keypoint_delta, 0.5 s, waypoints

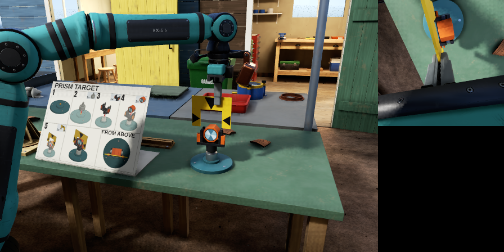R 90 248 928, 0 100 0, 29 0 96, 3. Base. Camera 484, 0 34 94, 100 1 0

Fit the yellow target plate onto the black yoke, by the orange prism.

R500515500501500505499500496 B500500500
